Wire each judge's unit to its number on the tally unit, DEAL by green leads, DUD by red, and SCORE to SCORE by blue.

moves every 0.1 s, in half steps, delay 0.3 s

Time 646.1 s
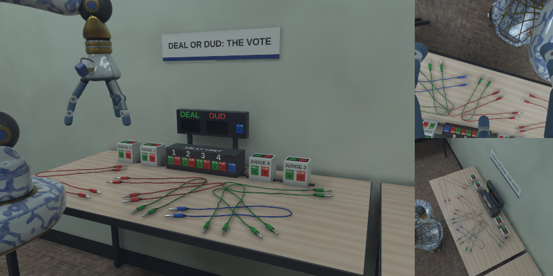C512 R438536456500600500422500562142t500418647i571541647m429541647e357462449

hold
Rt500506500i495497500m505497500
R500498500t500512500i490494500m510494500
Rt500511500i490494500m510494500
Rt500509499i491495499m509495499
Rt500506500i491495500m509495500
Rt500505500i490495500m510495500
Rt500506500i490494500m510494500
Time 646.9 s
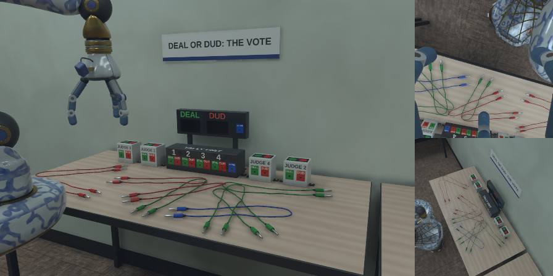C512 R437535456500600500422500562122t500431647i559534647m441534647e357462449

Rt500507500i490494500m510494500
Rt500508500i490494500m510494500
Rt500508500i490494500m510494500
Rt500508500i490494500m510494500
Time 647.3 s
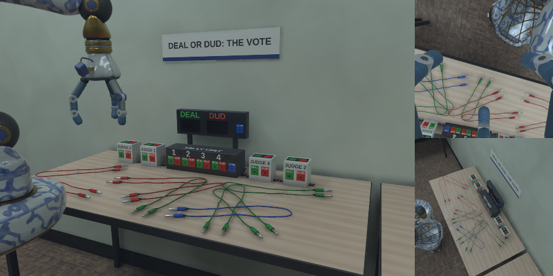C512 R438535456500600500422500562099t500438647i548528647m452528647e357462449

Rt500508500i490494500m510494500
Rt500509500i489494500m511494500
Rt500510500i489494500m511494500
Rt500512500i489494500m511494500
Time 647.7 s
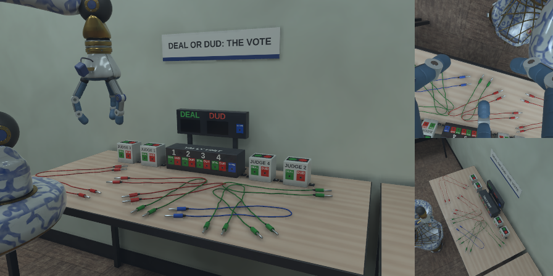C512 R438535456500600500422500562075t500448647i536521647m464521647e357462449

Rt500512500i489494500m511494500
Rt500512500i495497500m505497500
Rt500513500i495497500m505497500
Rt500513500i496498500m504498500
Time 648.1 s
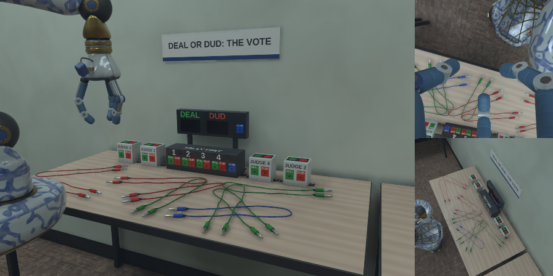C512 R438535456500600500422500562047t500462647i524514647m476514647e357462449

Rt500504498i492495497m508495497
Rt500516493i477486487m523486487
Rt500502499i498499499m502499499
Rt500512496i489494494m511494494
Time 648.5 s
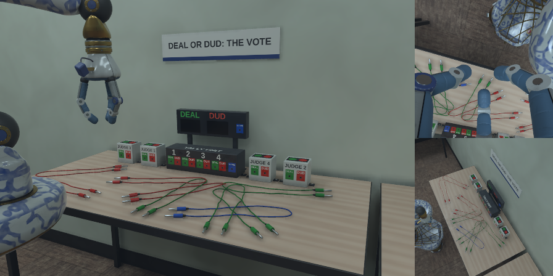C512 R438535456500600500422500562028t500476647i518511647m482511647e357462449

Rt500494504i511507506m489507506
Rt500497503
hold
hold
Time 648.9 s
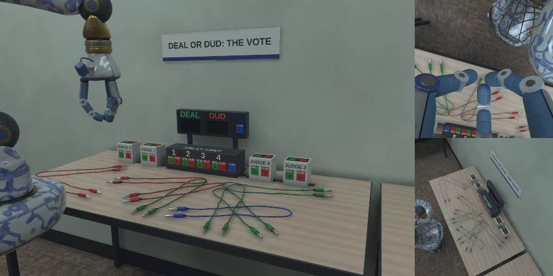C512 R438535456500600500422500562006t500484643i508505642m492505642e357462449

B504500505
B513501517
B524503532
B533504544
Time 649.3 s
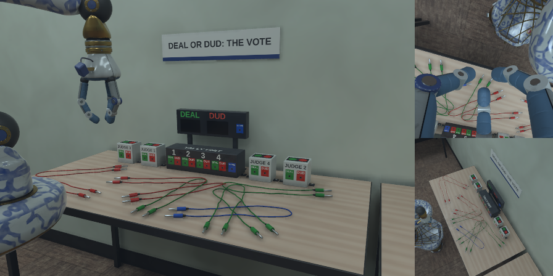C512 R438535456500600500421500562025t500479647i517510647m483510647e357462449

B537504550
B536504549
B531504542
B523503530
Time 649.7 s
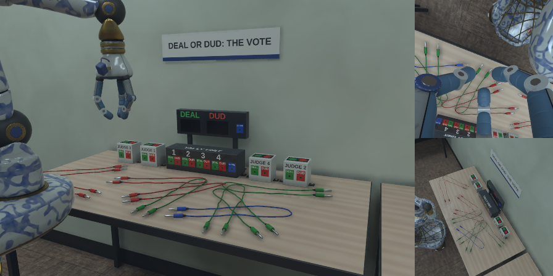C512 R443535478500600500414500552025t500479647i518510647m482510647e364462461

B511501515
hold
hold
hold
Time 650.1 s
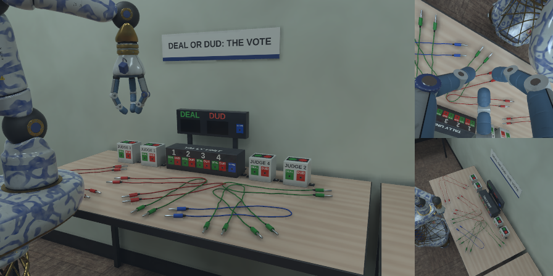C512 R446535496500600500410500543025t500479647i518510647m482510647e369462471

hold
hold
hold
R502500503499498498500
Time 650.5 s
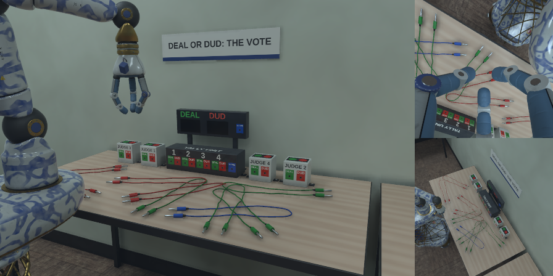C512 R446535495500600500410500544025t500479647i518510647m482510647e369462470

R514504513497494495500
R529512528490486490500
R543518548486476483500
R556526571484464477500
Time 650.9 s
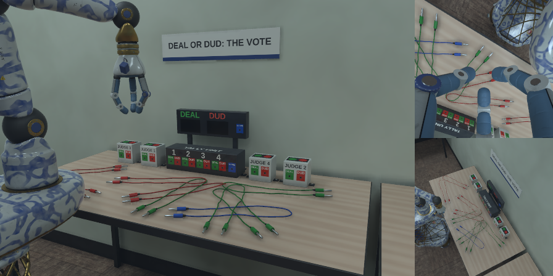C512 R447536496501600499409502542025t500479647i518510647m482510647e369462471

R564532597482452471500
R566542627479440466500
R558554662481428465500
R540570699483414465500
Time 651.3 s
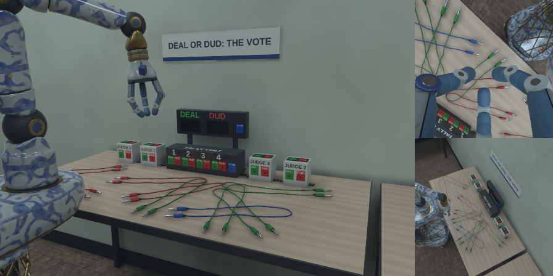C512 R459541510519598490403520516025t500479647i518510647m482510647e376461482

R505588732487402467500
R459608754493390473500
R443610748501388473500e521540612
R479582709507396468500
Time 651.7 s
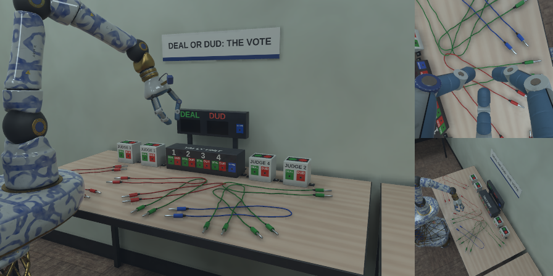C512 R467556551546589497420540456025t500479647i518510647m482510647e383464506

R518552670513400467500
R522546645513402469500
R497556623511400478500e543560573
R464570600506398488500e542566568
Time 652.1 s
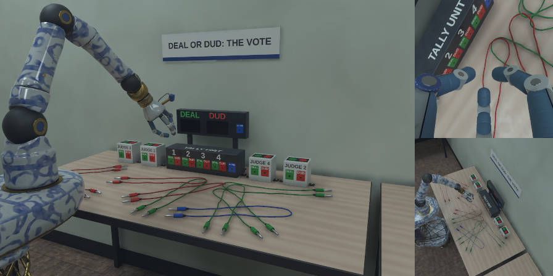C512 R463574598551577538483552416025t500479647i518510647m482510647e389474528

R432580578503398498500e541572564
R410570567502396503500e540576558
R400556552500398507500e537576550
R400554520492404513500e534574542
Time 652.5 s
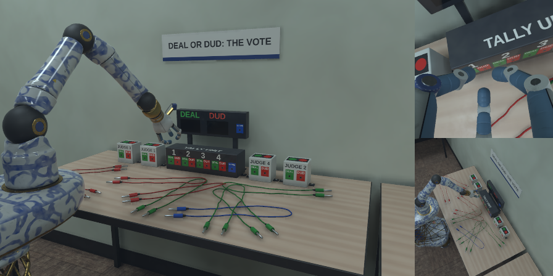C512 R455589622518571568548555431025t500479647i518510647m482510647e399488543

R409556485481412515500
R426556456474422515500
R444550437469432514500
R463542428467442513500
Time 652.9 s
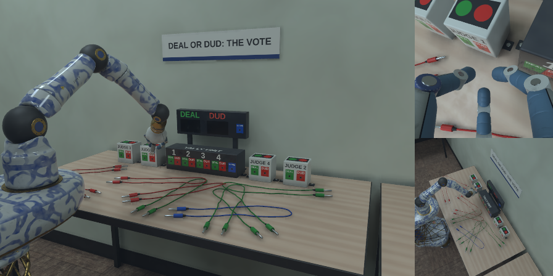C512 R433601627465574558578557474025t500479647i518510647m482510647e405503552

R478532430469454512500
R490522439472464509500
R495514450477474506500e515530504
R499510467483482504500
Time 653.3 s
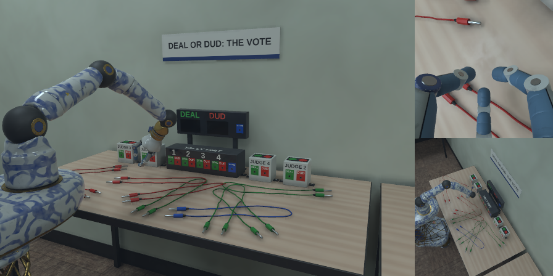C512 R423611612441578520579561494025t500479647i518510647m482510647e408515557

R500504483491492501500
hold
hold
hold
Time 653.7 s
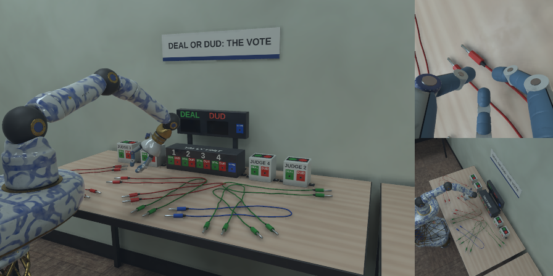C512 R422613604437578502578563498025t500479647i518510647m482510647e410520558

R476514500500498500500
R450530501500496500500
R443536503500496500500
R452534501
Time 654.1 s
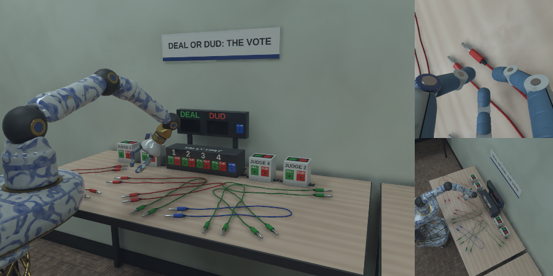C512 R420614604437578501578563498025t500479647i518510647m482510647e409520558

R467526501500498500500
R481520501
R493512500
R497508499
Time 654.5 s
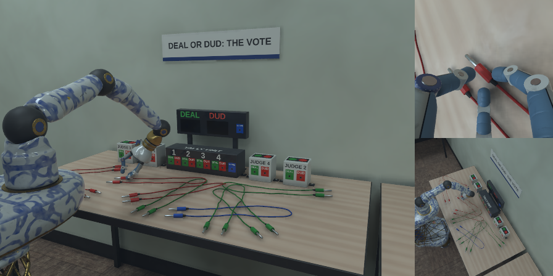C512 R410621604437578500578563500025t500479647i518510647m482510647e404520561

hold
Ri502504501m498503501
R497506499t500502499i499502500m501502500
Rt500505498i495499499m505499499
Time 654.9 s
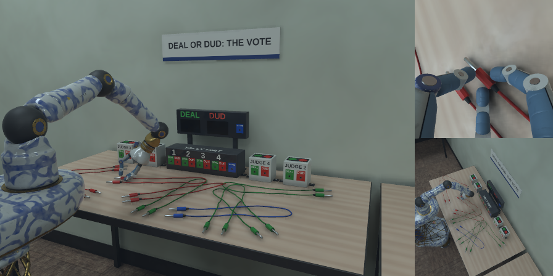C512 R409623604437578500578563500023t500479647i517508645m483508646e404521561

R497506499t500508497i491497497m509497497
Rt500509497i489496496m511496496
Rm509497496
Ri491497496m509497496
R500502500
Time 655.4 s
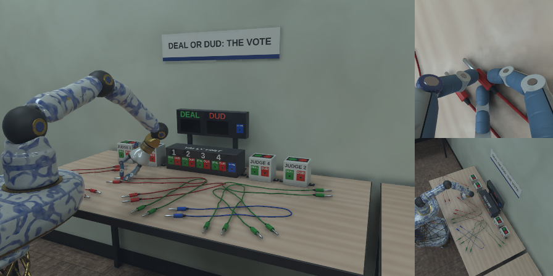C512 R409623604437578500578563500012t500486644i513505644m487505644e404521561

R500504500
hold
Rt500504498m509498496
R499498498
R499490498
R500474500i491498496
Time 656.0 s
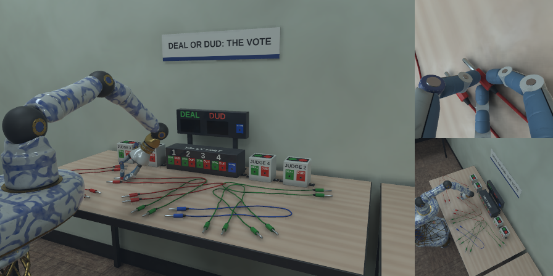C512 R409623604437577500577563500011t500486644i512505644m487505644e404522561

R500458500t500501500
R500462500i490498496m510498496
R500480500
hold
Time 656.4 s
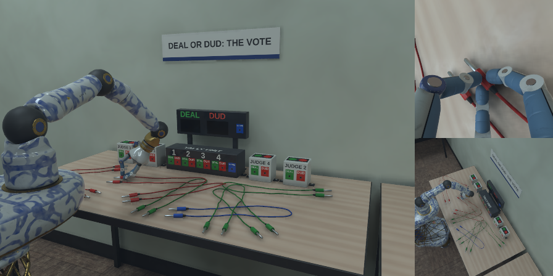C512 R409620604437578500578563500010t500489643i512505644m487505644e403517560

hold
Rm510499495
R502488499500504500500t500502499i489498494m511498494
R501466502500510500500i488498494
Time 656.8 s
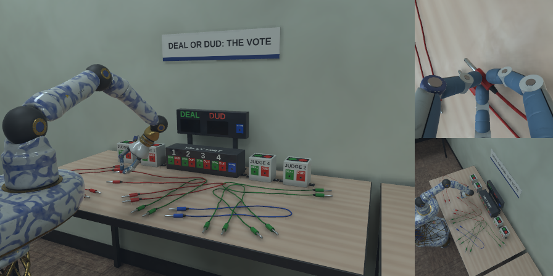C512 R409616604437578500578563500010t500488644i512505644m488505644e403516560

R506456508501530502500m511498495
R511466519501556502500
R517478525501576502500
R517486527501586502500m512498494
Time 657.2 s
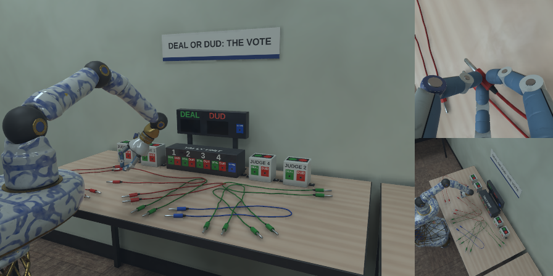C512 R409610605437577507577563492009t500489643i512505644m488505644e402510558

R515492529501588502500e475450478
R513496530503588501500t500501500m512499494e468454481
R513498533503590501500i488499494e465458481
R512498531503590501500e460464484
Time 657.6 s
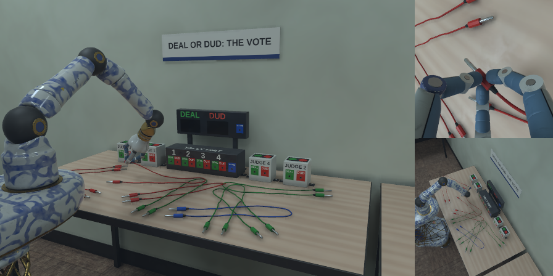C512 R413607612451576542557564450009t500489643i512505644m488505644e399499552

R512500531503588501500m512499494e451474495
R511504534502588499500i487498494e434486509
R512510535502586499500e414506523
R513516537501584497500e395526534
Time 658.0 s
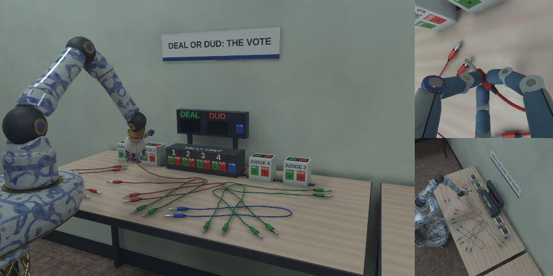C512 R417607620487575565513566426009t500489644i512506644m488505644e391492549

R513522540501566497500m513498494e408544539
R513532544503536498500t500499500e451552538
R513530537i487498493
R506514520501502497500
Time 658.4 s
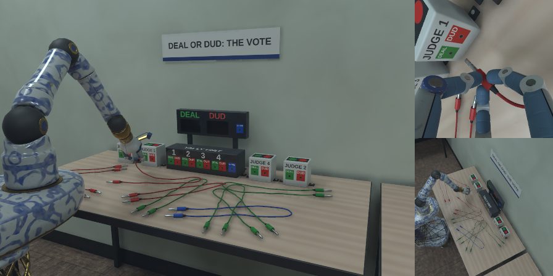C512 R421610627525576561470566431009t500489644i512506644m488506644e374496555

hold
hold
R501500502
hold
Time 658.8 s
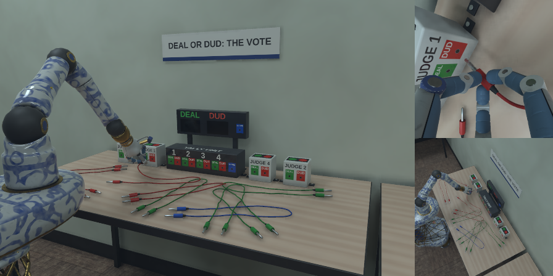C512 R423614631529575560467566433010t500488643i512505644m488505644e372501559

R502500503
R505504514497502492500
R508506526493502486500i486499494
R507504527491502484500
R506500523493500486500t500499501m514499494
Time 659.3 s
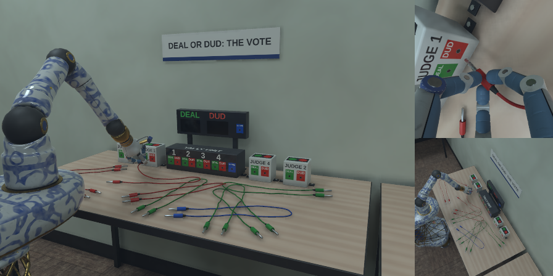C512 R424614632530575559467567433010t500488643i512505644m488505644e371503560

R505498518495500489500i486498493
R506498515t500503498i491496495m509496495
R506498513
R504500509
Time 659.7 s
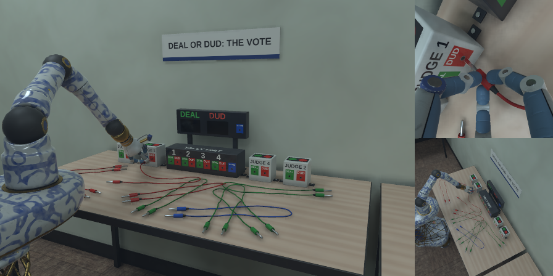C512 R425615637538574555474566429010t500488644i512506644m488506644e366508562

R501500504i490497495m510497495
Rt500501500
R501498502
hold
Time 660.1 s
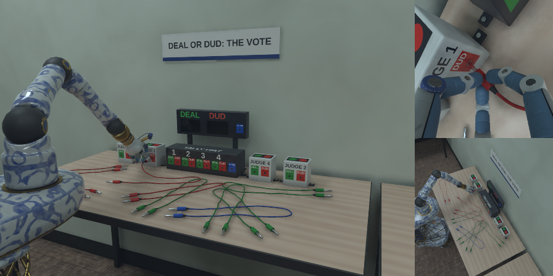C512 R426615640539574554475566429009t500490642i512505644m488505644e366509563

R501500502502500503500t500503499i487496494m513496494
R504502502507500514500t500506497i483494490m517494491
R507502500514500527500t500506497i482493490m518494490
R510502500515500533500i482493489
